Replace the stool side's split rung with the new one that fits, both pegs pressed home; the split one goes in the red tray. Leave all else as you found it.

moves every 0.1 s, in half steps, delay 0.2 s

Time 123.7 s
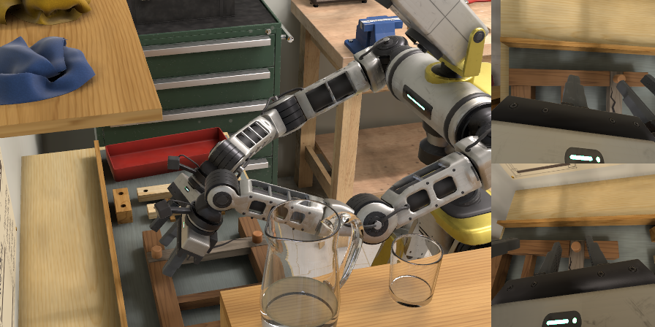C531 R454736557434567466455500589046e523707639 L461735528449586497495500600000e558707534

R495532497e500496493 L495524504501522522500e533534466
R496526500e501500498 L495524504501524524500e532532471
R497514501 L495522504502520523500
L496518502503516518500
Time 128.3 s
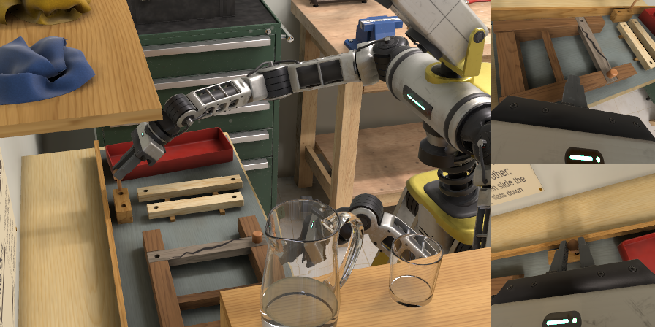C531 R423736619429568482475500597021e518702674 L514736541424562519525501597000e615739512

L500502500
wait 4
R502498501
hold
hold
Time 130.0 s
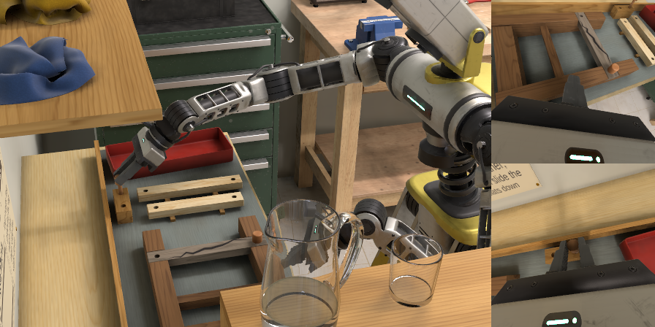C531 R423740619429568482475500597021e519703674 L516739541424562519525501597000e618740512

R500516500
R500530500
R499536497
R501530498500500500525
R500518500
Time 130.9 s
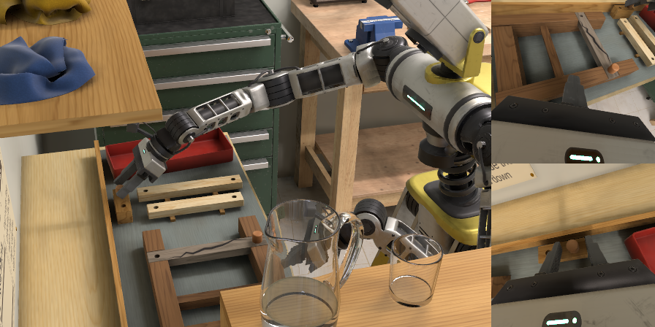C531 R423747619429568482475500597046e519706673 L516739541424562519525501597000e618740512

R507458500
R525438490501498498500
R549432479501496498500
R573452463501492498500
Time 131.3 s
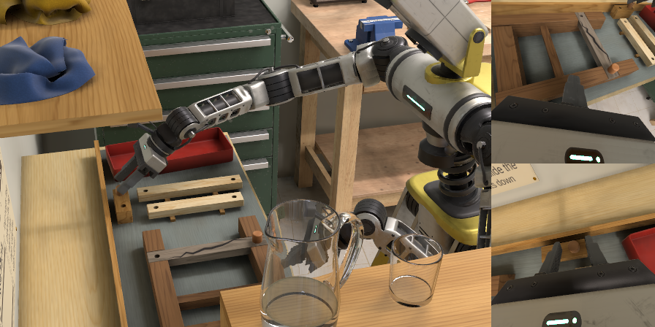C531 R424742619429568482475500597046e519705674 L516739541424562519525501597000e618740512

R590482450501490498500
R597498443501488498500e507506516
R598502441500488496500
R599502439500488496500
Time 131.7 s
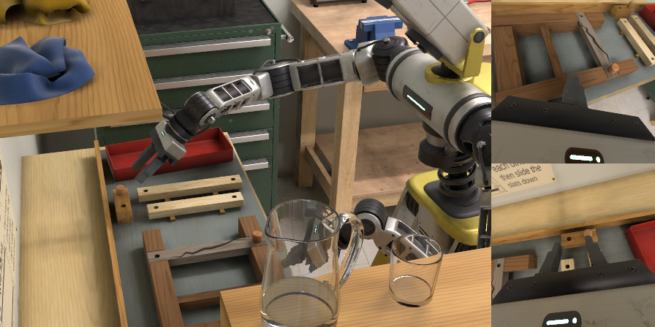C531 R439732611430569479470500595046e520703680 L516739541424562519525501597000e618740512

R599504439502488497500
R599504439501488498500
R598502441499488497500
R597502443500488496500
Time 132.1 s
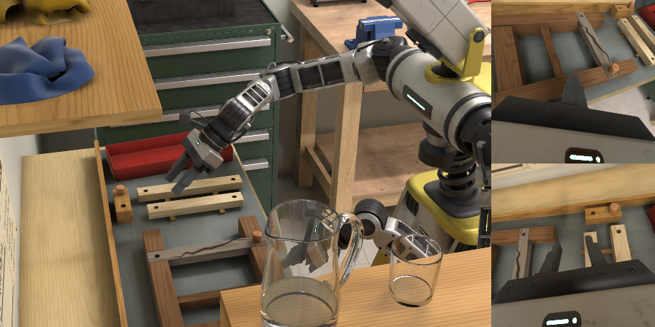C531 R460732599434570473462499592046e521705680 L516739541424562519525501597000e618740512

R598502441502488497500
R598502441501488498500
R597500443501490498500e495508455
R593504445501490498500
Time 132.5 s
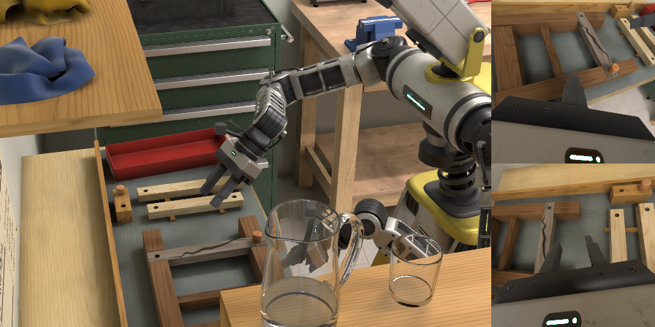C531 R481733586438571468454500589046e521708674 L516739541424562519525501597000e618740512

R586508450501490498500
R564514462
R540516478
R518512490
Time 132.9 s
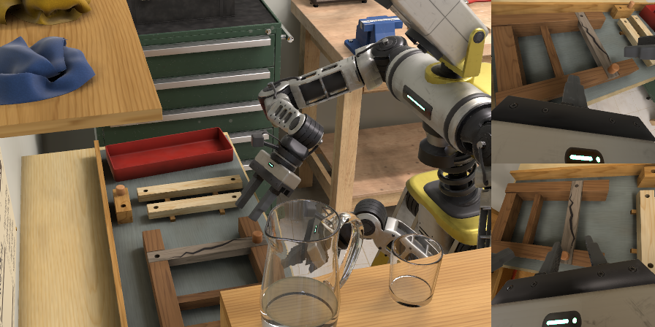C531 R502733574441572464447500585046e521711663 L516739541424562519525501597000e618740512

hold
hold
hold
hold
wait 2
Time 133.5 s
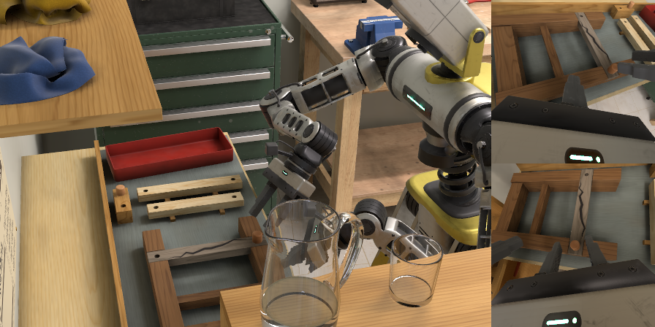C531 R507736571442572463446500584046e521713659 L516739541424562519525501597000e618740512

hold
R495512497 L492514502
R492524495 L482528506
R490534494 L484534507502500501500
R490538494498498499494 L491530504
R494534494 L494528501
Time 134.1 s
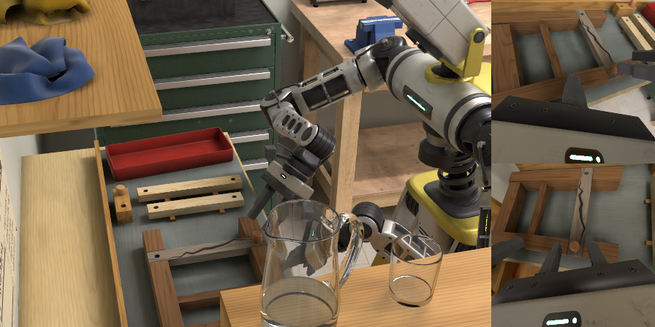C531 R506738570442572463447500585046e522714659 L514742542424562519525500597000e617741513

R498524499500500500500 L496524502
R500512500 L500518500
L501520498
R498502499 L501520498
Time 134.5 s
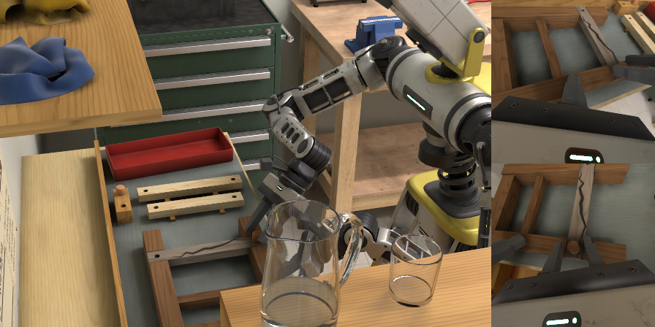C531 R505745570442572463446500584040e523716660 L512746543422560520525500597000e618742515

R498502499500500500460
hold
hold
hold
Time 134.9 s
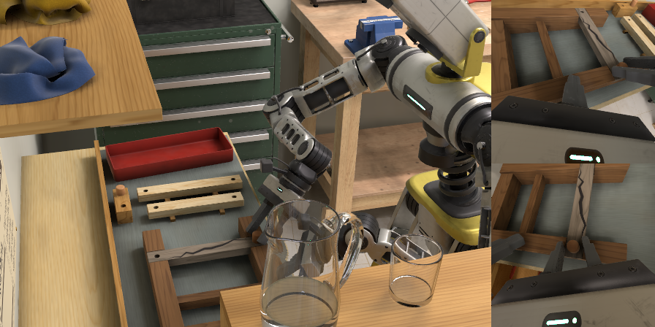C531 R505745570442572463446500584021e523717660 L512746543422559520525500597000e619742515

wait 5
R497502498
hold
hold
R498490499
R498480499
R498468499
R498460499
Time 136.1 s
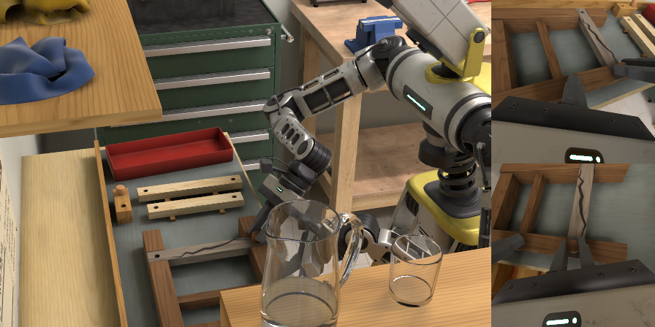C531 R505745570442573463446500584020e523716660 L512746543422559520525500597000e619742515

R500450500
R496450502 L503518499
R478456510501502498500 L501504498
R450462520501504498500 L499484497
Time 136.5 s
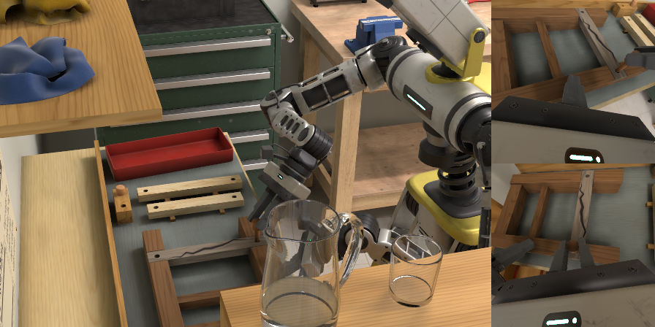C531 R505736570442572462446500584020e522713659 L512746543422559520525500597000e619742515

R425478533500508500500 L489454495500500496500
R411492541500510500500 L476434490499500497500
R404500544500510500500 L453442478499498494500
R401500545500510500500 L432458469498494492500
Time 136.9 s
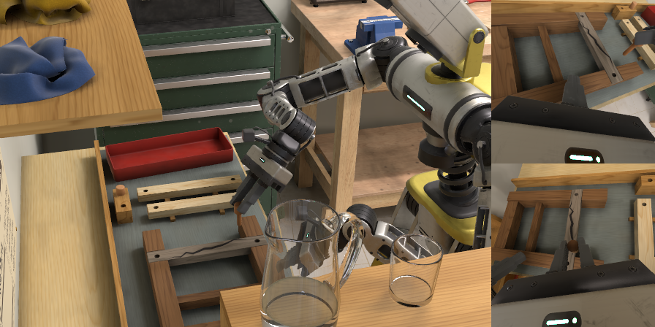C531 R492729575441573465450500587020e520708662 L510739542423561520525500597000e615741514

R401502545500510500500 L427468469498494492500
R403500543499510502500 L435476469499496494500
R404500544499510502500 L451484477499496497500
R404500544500510500500 L469488485
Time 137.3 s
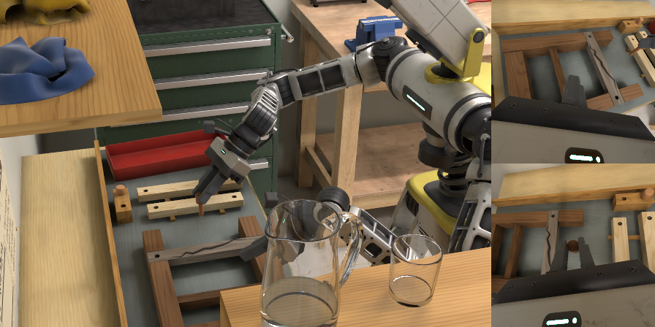C531 R471729585439573470456500590020e519706669 L497731536426566517522500598000e598734512

R404502544500510500500 L485494493498498499500
R404500544500510500500
R404500544502510501500 L500502500500500500500
R407502543501510503500
